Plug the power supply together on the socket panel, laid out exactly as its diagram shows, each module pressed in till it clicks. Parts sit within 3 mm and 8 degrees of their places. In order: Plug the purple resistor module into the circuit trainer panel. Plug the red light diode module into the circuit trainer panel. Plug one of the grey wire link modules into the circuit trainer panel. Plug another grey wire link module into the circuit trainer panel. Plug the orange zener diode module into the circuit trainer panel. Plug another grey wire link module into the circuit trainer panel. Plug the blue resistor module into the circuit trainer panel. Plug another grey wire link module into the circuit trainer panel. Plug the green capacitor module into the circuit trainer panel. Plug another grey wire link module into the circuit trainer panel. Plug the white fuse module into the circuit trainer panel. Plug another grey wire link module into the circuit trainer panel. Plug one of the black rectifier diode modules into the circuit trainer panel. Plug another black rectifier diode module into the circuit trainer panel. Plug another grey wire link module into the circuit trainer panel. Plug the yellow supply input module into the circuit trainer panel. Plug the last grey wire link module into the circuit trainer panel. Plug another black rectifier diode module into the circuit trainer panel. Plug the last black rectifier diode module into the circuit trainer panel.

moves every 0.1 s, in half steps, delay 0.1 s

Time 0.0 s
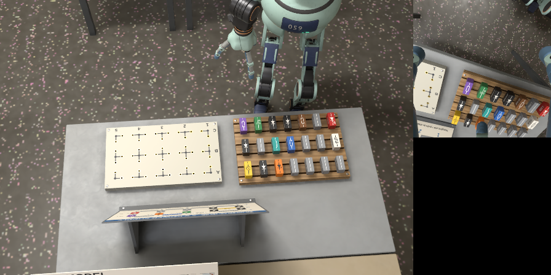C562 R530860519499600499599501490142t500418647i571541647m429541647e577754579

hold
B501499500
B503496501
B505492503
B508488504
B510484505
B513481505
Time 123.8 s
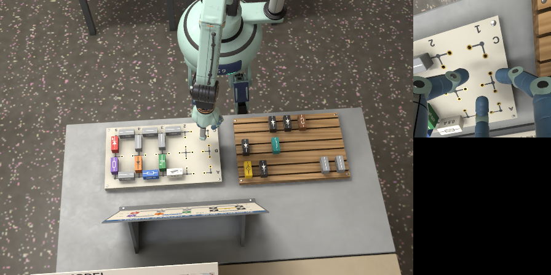C562 R503895467499600500570501428038t500473646i524514646m477514646e510759514

R581500484500562500500
R583502483498564499500
R583504485498562499500
R578510486501550498500
R571516488501536498500
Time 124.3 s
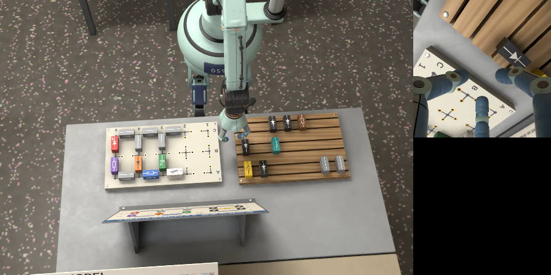C562 R527896462499600500516500401039t500473646i524514646m477514646e522761511

R554522490499520497500
R533522494
R516520497
R505516497500500500500
hold
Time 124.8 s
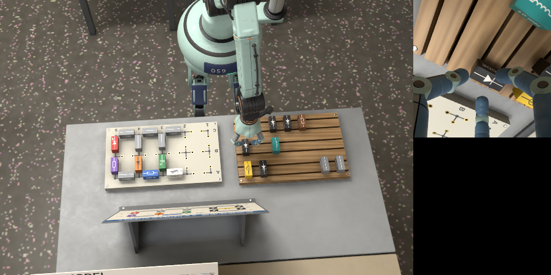C562 R536901460500600500507500400039t500473646i524514646m477514646e526765507

R500504500
hold
hold
R499508502
R499518502
R500524500
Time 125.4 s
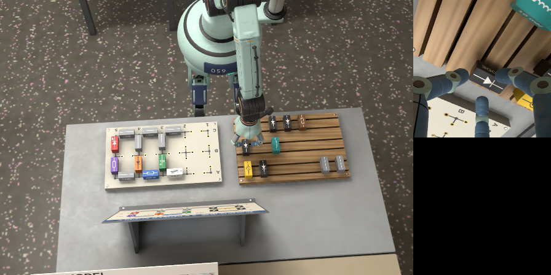C562 R536902461500600500507500400039t500473646i524514646m477514646e526766506

R500526500t500506500i495497500m504497500
R500522500t500501500i498499500m501499500
R500516500t500505498i494496498m506497498
Rt500505500i496498500m504498500
R500502500t500504501
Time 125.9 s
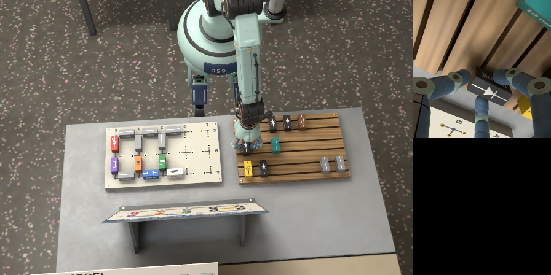C562 R536908461500600500507500400032t500476646i521512646m479512646e527769502

Rt500498501i501501501m499501501
R500498500t500500499i496498498m503498498
R500486500t500504497i493496496m507496496
R498468499t500507496i490494495m509495495
R486446498t500506497i491495496
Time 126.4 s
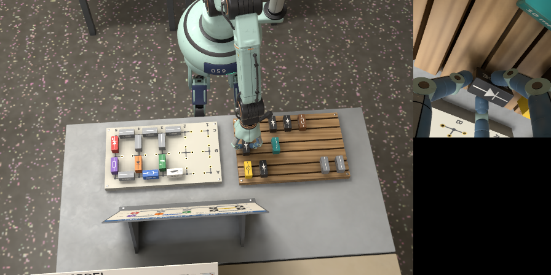C562 R536907461500600500507500400027t500478646i518510646m481510645e527769503

R469432492t500506498i490495496m509495497
R437440481
R406456473m509496497
R390478470i491496496
R382492468500500500500
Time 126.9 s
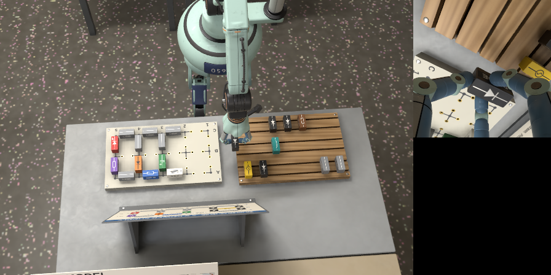C562 R520892457500600500507500400025t500479645i517509645m482509646e517761511

R380500467
R384504469
R399516473
R419526478
R444532484
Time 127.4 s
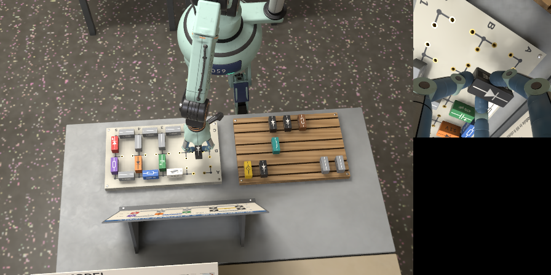C562 R489893449501600500507500400025t500480645i517510645m482510646e504767504

R467532491
R484526497
R494520498
R500510500
hold
